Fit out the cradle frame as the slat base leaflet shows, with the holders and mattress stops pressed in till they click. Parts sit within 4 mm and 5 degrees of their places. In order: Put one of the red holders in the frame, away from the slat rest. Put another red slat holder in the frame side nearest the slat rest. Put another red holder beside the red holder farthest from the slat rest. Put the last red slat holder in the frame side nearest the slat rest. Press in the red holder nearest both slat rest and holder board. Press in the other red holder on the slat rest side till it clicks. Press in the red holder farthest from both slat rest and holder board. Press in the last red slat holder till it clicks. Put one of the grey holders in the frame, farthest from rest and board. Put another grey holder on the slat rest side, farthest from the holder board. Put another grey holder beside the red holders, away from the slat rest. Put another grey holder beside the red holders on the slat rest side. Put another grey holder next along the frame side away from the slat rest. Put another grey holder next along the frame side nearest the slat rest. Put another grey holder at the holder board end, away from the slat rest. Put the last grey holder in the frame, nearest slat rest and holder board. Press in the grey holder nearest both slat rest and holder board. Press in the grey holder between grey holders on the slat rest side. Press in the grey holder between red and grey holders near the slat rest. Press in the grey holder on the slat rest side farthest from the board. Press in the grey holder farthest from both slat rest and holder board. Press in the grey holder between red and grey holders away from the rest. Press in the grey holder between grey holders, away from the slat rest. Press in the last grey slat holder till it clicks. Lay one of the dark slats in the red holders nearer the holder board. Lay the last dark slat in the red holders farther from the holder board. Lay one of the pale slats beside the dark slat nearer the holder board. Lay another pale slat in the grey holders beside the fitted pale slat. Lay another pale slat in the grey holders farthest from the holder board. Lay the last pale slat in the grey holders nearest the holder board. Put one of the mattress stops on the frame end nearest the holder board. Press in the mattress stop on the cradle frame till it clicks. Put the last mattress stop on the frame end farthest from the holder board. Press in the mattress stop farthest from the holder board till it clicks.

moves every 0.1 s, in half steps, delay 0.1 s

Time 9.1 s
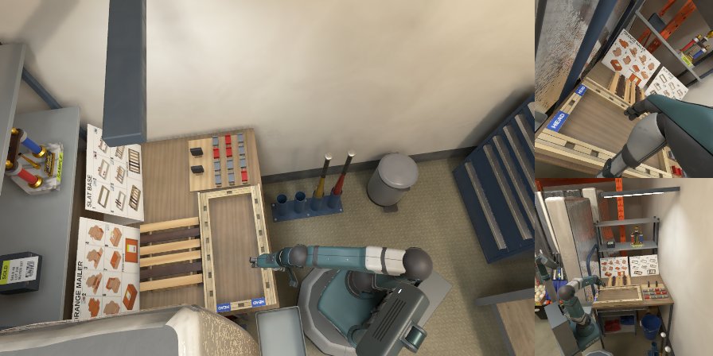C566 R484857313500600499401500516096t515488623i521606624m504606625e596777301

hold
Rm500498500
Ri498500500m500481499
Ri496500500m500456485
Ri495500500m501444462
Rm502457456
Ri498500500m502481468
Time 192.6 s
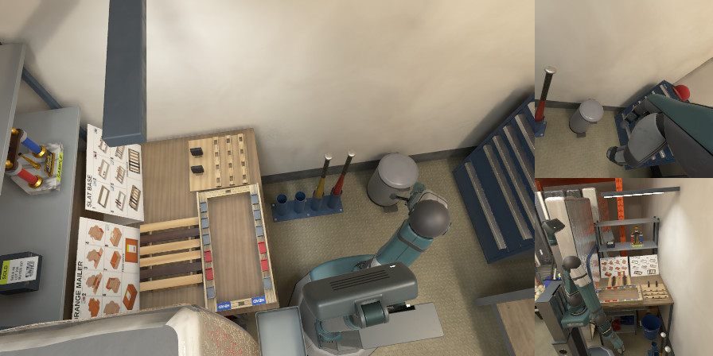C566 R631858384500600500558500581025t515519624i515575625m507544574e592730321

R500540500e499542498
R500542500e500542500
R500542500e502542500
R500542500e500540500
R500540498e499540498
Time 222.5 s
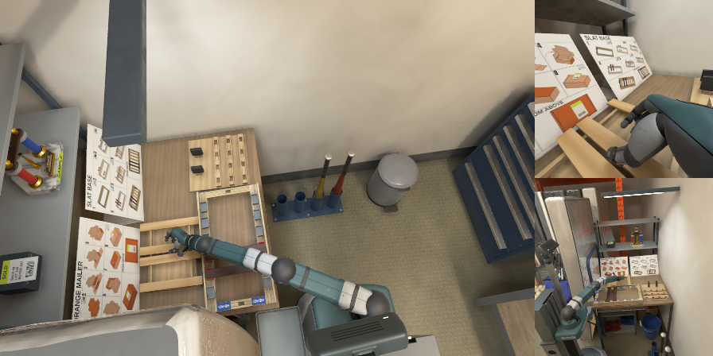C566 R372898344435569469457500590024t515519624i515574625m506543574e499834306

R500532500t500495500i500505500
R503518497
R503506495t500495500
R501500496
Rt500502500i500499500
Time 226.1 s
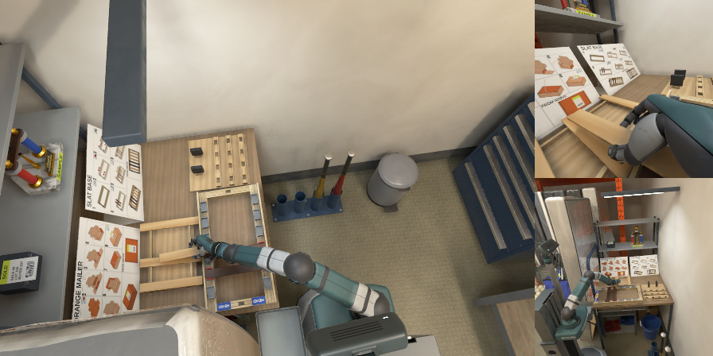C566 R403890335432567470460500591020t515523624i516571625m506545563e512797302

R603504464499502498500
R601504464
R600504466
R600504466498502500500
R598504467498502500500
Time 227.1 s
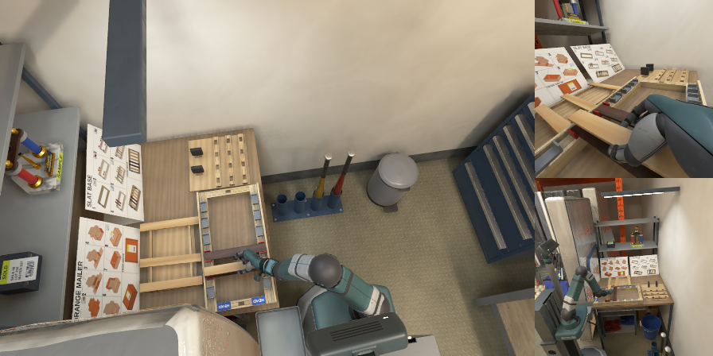C566 R450892320432567471463502593020t515523624i516571625m506545563e529777296

R500500500
B501500500
Rt504519495i502481495 B509500500
B522500500
B538500500
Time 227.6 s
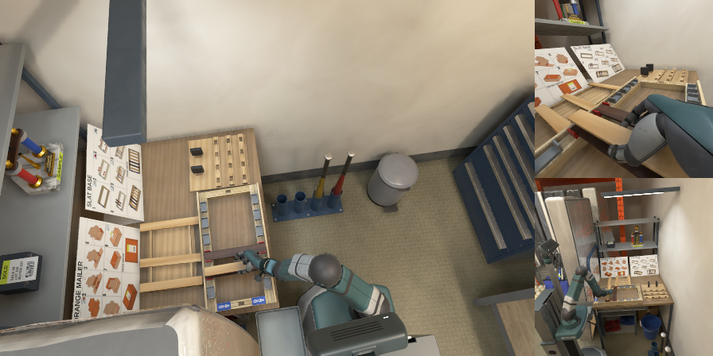C566 R450892321432567471462501593020t515523624i516571625m506545563e529777298

R499502504498500500500 B549500500
B555500501
B555500501
Rt501519495 B549500500
B538500500
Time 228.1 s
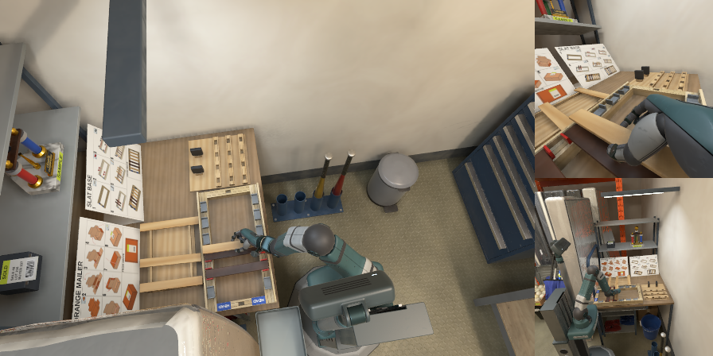C566 R446893346432567471463502593020t517523624i516571625m506545563e525777323

B524500500
hold
hold
hold
hold
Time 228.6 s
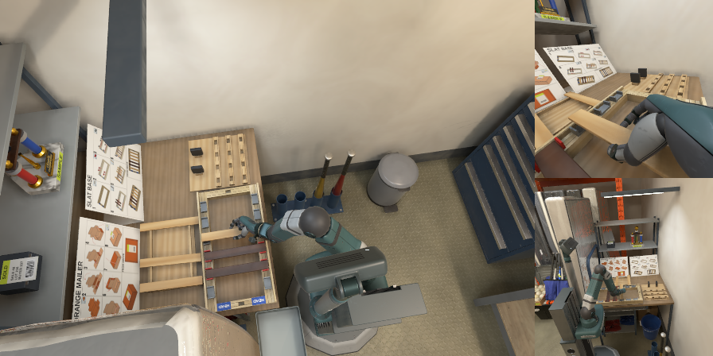C566 R444893357432567471462502593020t516523624i516572625m506545563e523777334

hold
hold
R500512500
R500524502502498500500
R500528502
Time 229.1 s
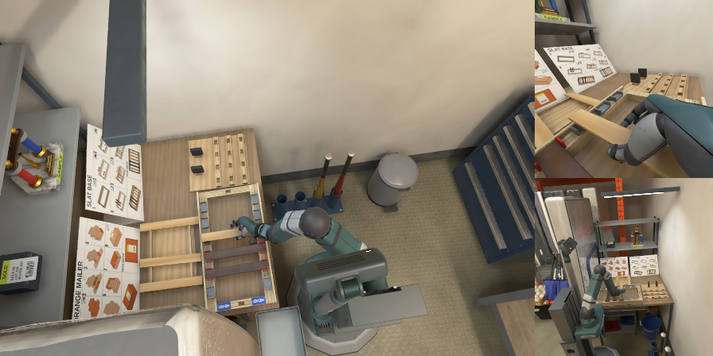C566 R445893357432567471463502593020t516523624i516572625m506545563e523778334

R500524500
R502520500500500500500
R500518500
hold
hold
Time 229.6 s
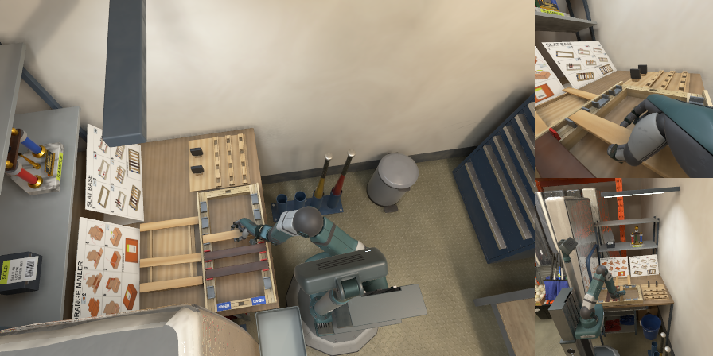C566 R444900357432568471462501592020t516523624i516571625m506545563e518783336

hold
hold
Rt500510498i501490498
Rt500501500i500500501
Rt500498500i500502500
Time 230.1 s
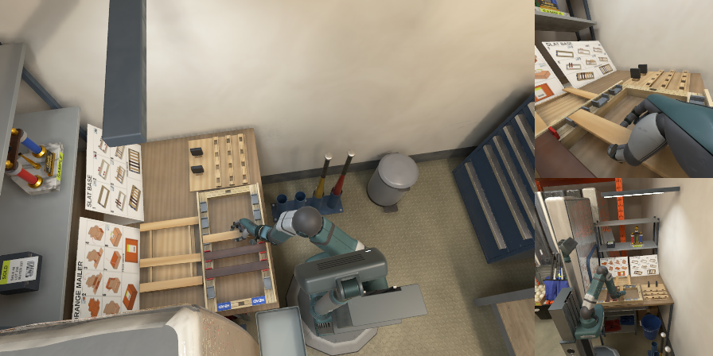C566 R444900357432567471462501592021t516523624i516572625m506545563e518783336

Rt500496500i500504500
Rt500496500
Ri500503500
Rt500497500i500501500m500499504
Rm500500506
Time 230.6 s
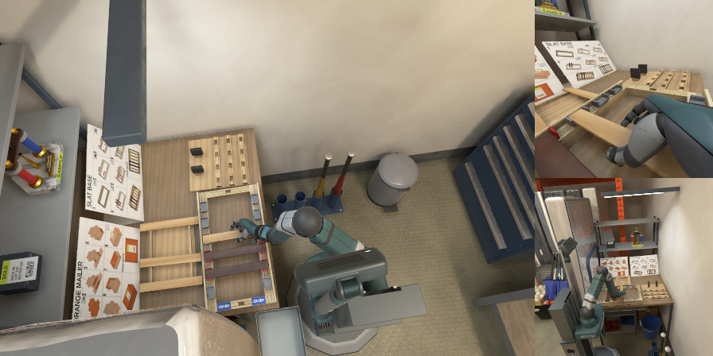C566 R444900357432568471462501592028t516518624i516576625m506544563e518783336

R500490500m500500506
R502472500i500501500m500500506
R500464510500502500500t500506499i500495499m500499506
R494470527500504500500t501524495i502477495m500500502
R490488533500506500500t500509499i501492499m500500502
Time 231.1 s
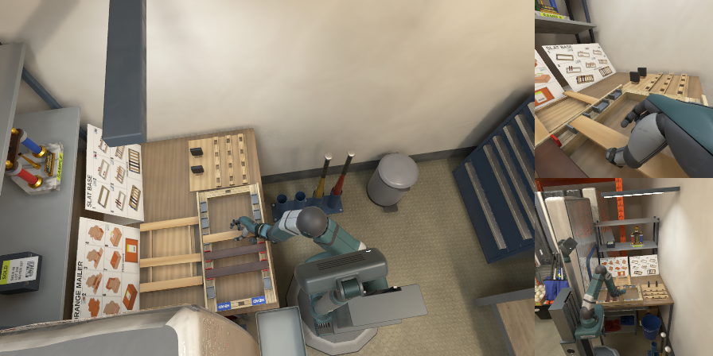C566 R444895359432568472463501593024t516519624i516574625m506543573e521780335

R493508523t502526492i503475492m500500499
R497520512t499490503i498510503m500500502
R499522504t499488503
R501518502i498517504
R502510500
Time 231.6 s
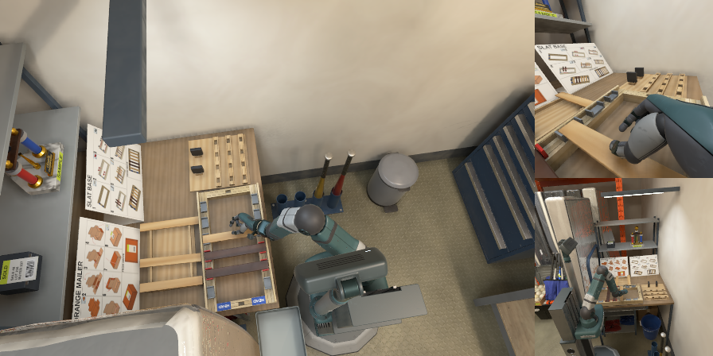C566 R443897363431567474465501594013t518528624i515568625m506544574e520782337

Rt496492501
Rt495492501
Rt494491501
R502498500t493491500
R502486500t492491500
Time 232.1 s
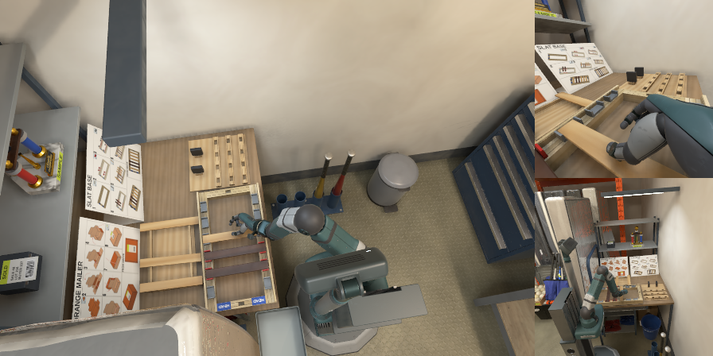C566 R443897363431567474465501594019t519524624i515572625m506544574e519782338

R502476500t493493500
R502468500t498499500
R489468502t502502500i500502500
R466472504500498500500t504503500
R439484508500496500500
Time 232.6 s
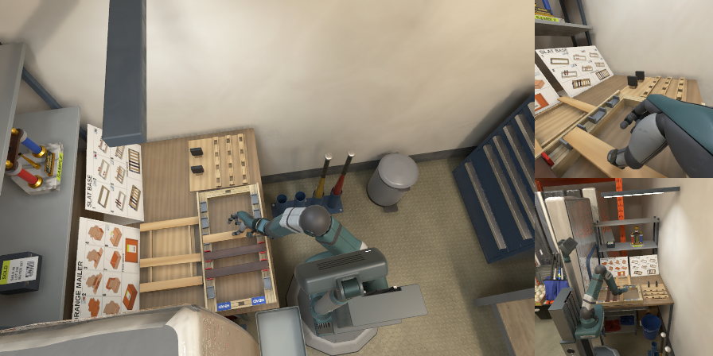C566 R441891363431567473465501594026t513517624i515573625m506544574e524778335

R417494511500496500500
R405502513500496502500
R403504512500496502500t500501500
R403504512500496500500
R402504514500496500500
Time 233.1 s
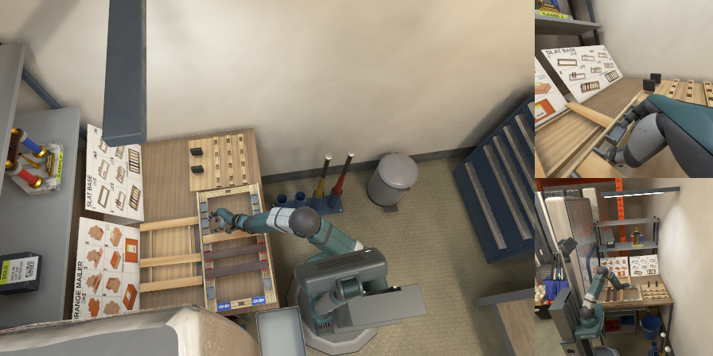C566 R418890366432567470461501592025t515519624i515574625m506544575e516785336

R402504514500496502500
R402504514501496502500
R402502514502496500500
R404504515502496500500
R402504514
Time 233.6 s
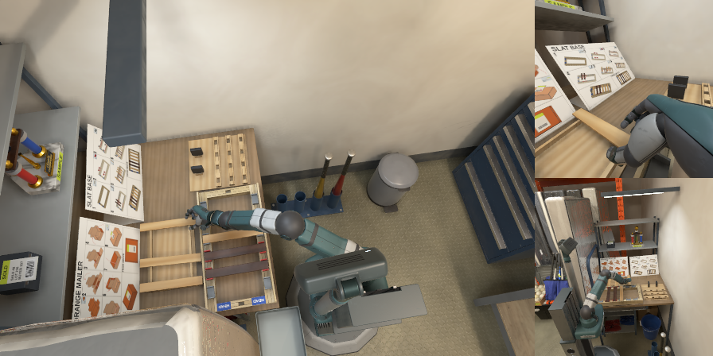C566 R391891369434568468457501590025t515519624i515574625m506544575e505799338

R402504514500498502500
R417510513501498502500
R440520511
R465520508
R486510505500500500500
